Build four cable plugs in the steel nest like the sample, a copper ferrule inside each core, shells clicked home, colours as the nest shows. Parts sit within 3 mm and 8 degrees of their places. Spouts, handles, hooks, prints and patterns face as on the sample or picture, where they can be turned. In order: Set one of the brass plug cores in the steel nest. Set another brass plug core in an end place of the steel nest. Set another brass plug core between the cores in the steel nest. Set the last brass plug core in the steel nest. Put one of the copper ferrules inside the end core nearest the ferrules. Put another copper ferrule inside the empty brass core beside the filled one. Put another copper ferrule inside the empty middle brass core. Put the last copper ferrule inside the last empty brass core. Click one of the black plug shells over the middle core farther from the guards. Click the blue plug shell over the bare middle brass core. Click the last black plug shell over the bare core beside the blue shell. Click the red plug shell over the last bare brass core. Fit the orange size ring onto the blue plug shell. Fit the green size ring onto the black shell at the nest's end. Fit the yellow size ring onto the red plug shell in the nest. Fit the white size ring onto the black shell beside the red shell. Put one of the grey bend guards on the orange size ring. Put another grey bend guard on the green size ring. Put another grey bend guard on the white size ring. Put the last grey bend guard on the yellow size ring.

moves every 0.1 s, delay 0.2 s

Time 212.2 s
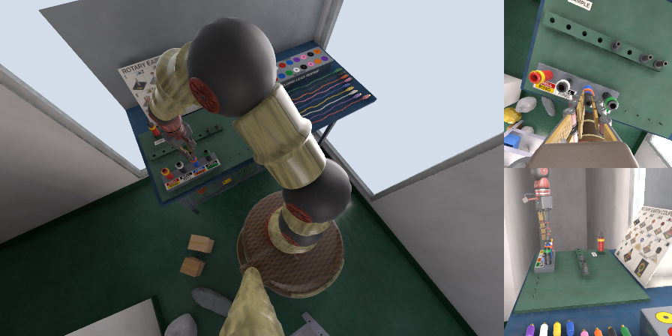C565 R433682352500600501562499579015e495541303

R502500499
R501504500
R502508499
R502511499
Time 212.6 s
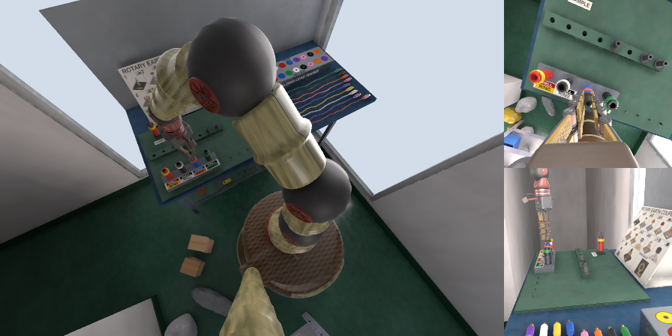C565 R433682353499600502562499579015e494542304

R503512498
R504514498
R504514497
R505517497
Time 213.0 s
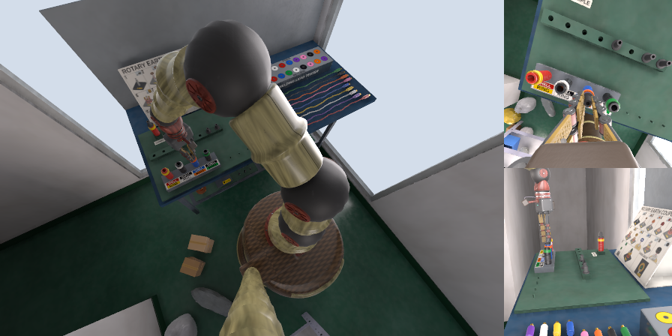C565 R433685353499600502562499579015e493543305

R505519497
hold
R505517497
R504510497
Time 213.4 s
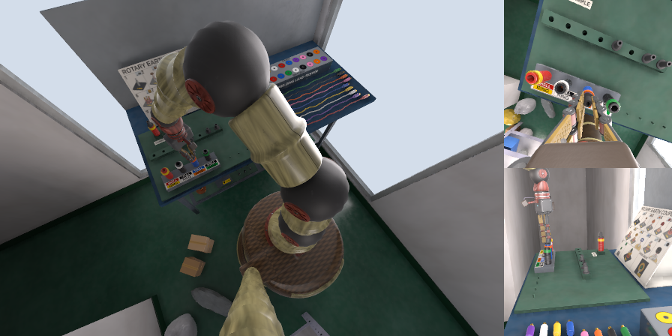C565 R432685354498600503562499579015e492543306

R504504498
R503499499
R502495499
hold
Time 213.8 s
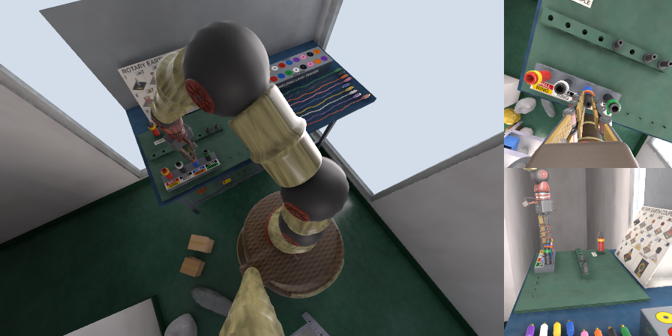C565 R433685353499600502562499579015e493543305

R502495499
hold
hold
R502497499500500500511
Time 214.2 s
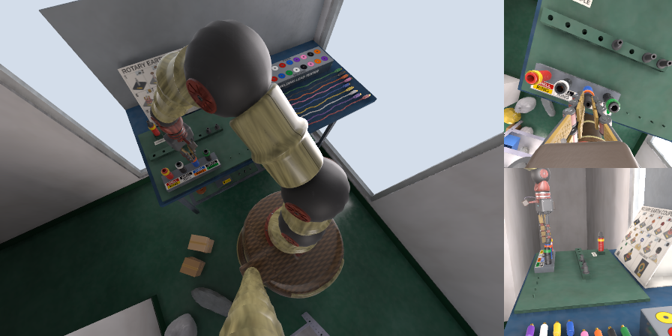C565 R433685352499600502562499579015e494542304

hold
hold
R501498500
hold
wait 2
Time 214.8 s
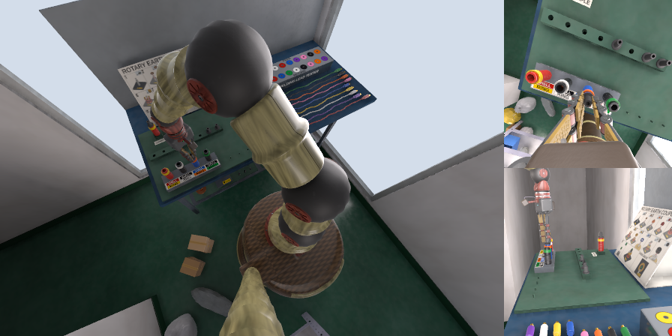C565 R433684352499600502562499579020e494542304

hold
R502495499500500500505
R502490499
R501484499
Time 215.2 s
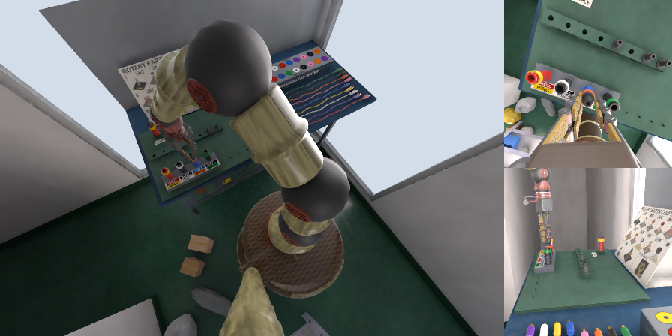C565 R433684352499600502562499579026e494542304

R502481501
R505480511500497500500
R510483522500493500500
R514493536500489500500
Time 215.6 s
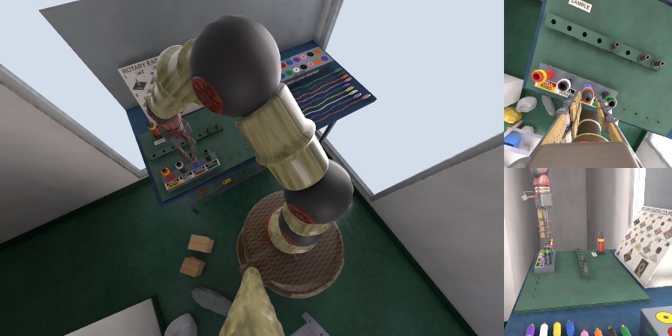C565 R433678353499600502562499579031e496540302

R518504544500485500500
R518511546500483499500
R517513543500482499500
R516515541500482500500
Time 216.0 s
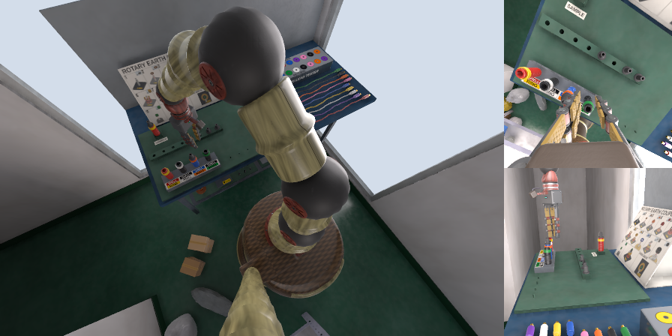C565 R439677369499600501546500589031e498541308

R517515540500482500500
R518517542501482500500
R518519544501483500500
R518522544501487500500
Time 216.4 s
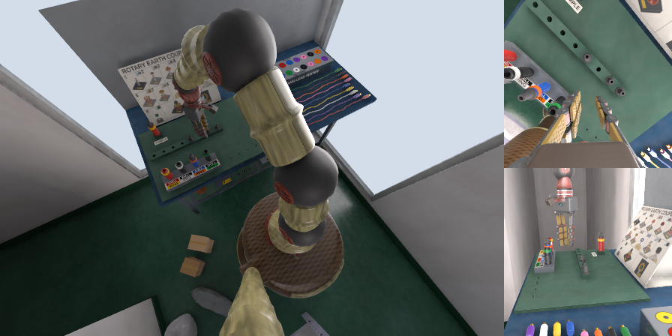C565 R446684386500600499522501598031e496547320

R516523541501491499500
R513523532501495499500
R509523522
R505522511
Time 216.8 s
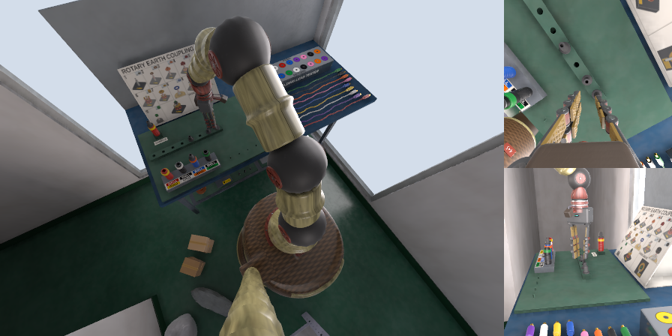C565 R452694403500600499504501600031e496556333

R503519503
R501514499
R501508499
R501503499
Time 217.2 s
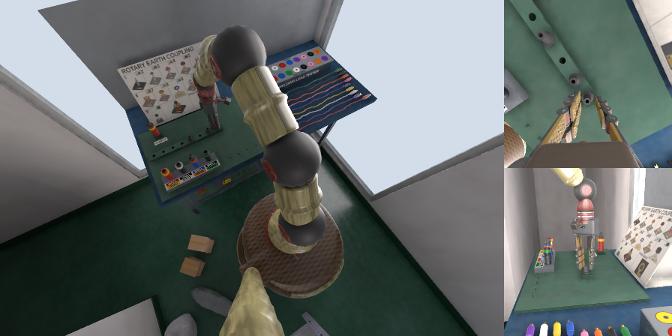C565 R454703408500600499504501600031e494563339

R501500500
hold
hold
hold
hold
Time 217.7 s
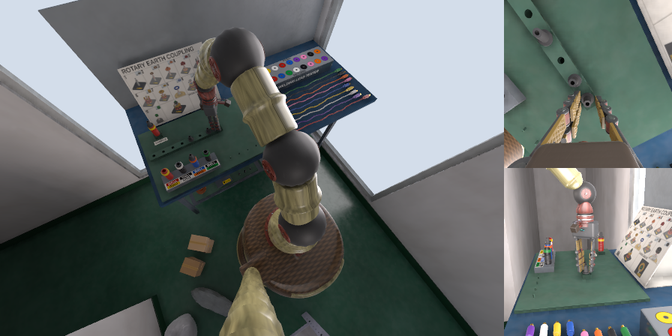C565 R454705408500600500504500600031e494565340

hold
R502498499500500501478
hold
hold
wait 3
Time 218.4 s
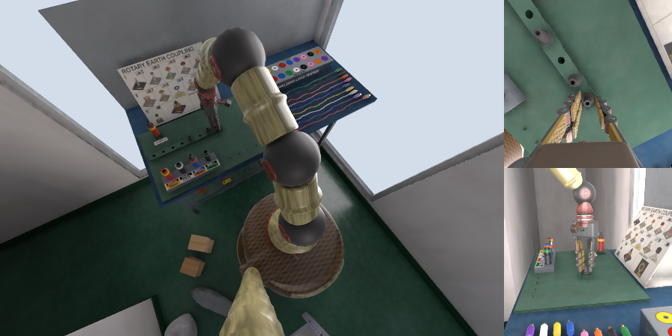C565 R454705408500600500504500600027e494564340

hold
hold
hold
hold
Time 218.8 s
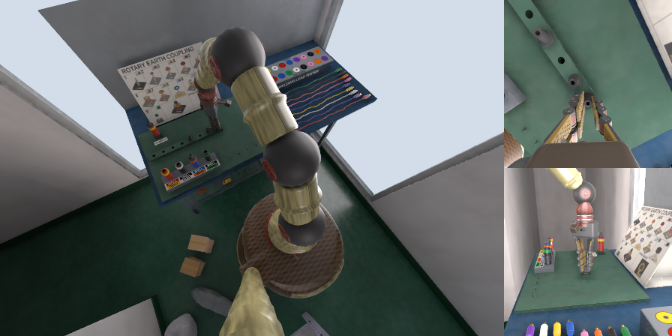C565 R454705408500600500504500600015e494564340

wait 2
R501495500
R501492500
R501487500
R501484498
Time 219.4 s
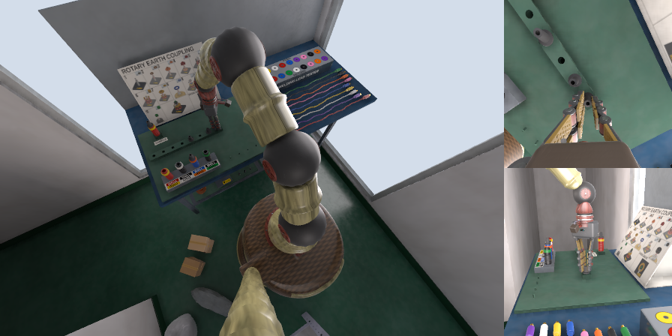C565 R454705408500600500504500600015e494564340

R500478492500504501500
R500474484500508502500
R499472476501512503500
R499474471500515504500
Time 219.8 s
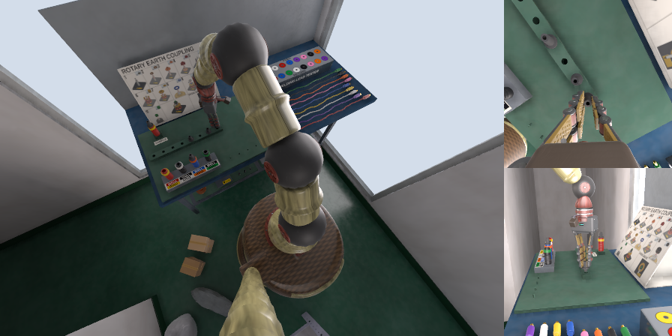C565 R454699406499600500506500600015e496561337

R499476469500517505500
R498479470500518505500
R498480471501518504500
R498481471501518504500
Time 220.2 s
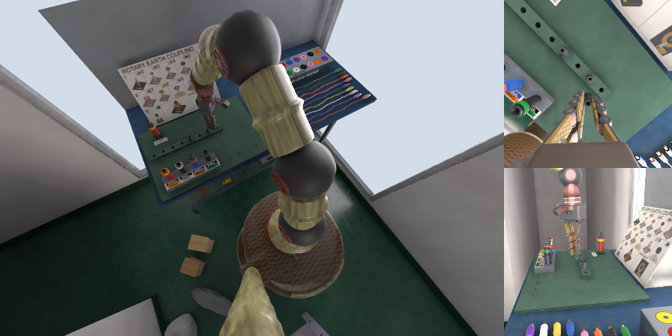C565 R453688396494600502526499596015e500550326

R498481470501517505500
R499481469502517505500
R499480465502518504500
R498479462502517503500
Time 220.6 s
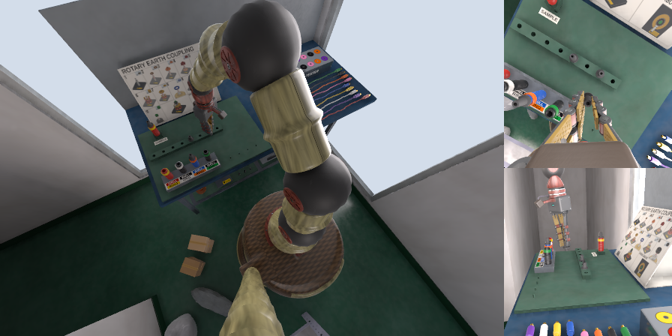C565 R451681384489599507550500586015e505542314

R497480461501512502500
R498484463500507502500
R499493471500504501500
R500501480
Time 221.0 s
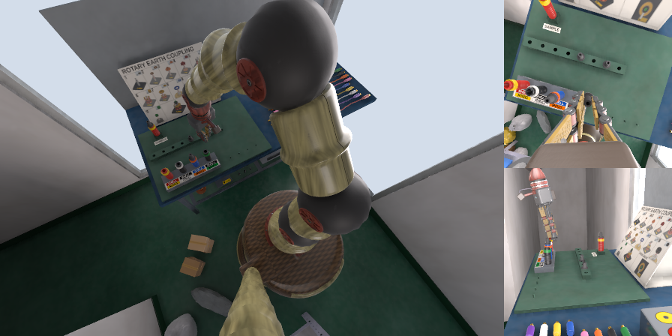C565 R450673369486598514569499572015e511535299

R500507489
R500508496
R501506500
R502503500
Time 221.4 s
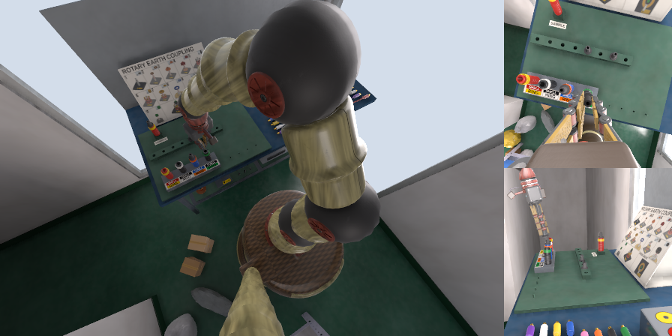C565 R449673359486598515572500570015e512534295

hold
hold
hold
hold
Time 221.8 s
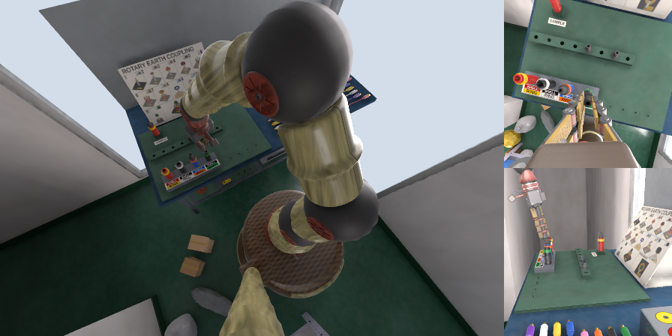C565 R449675359486598515571500570015e512534295

hold
hold
hold
R501505499501500501500
R501512498502500502500
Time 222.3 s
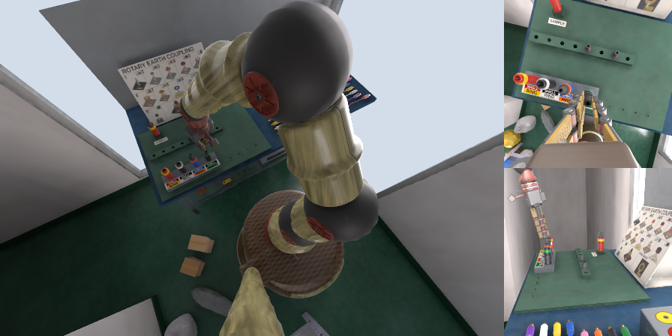C565 R449675359486598514571500570015e512534295

R501513498
R501509499
R502505500
R502503500
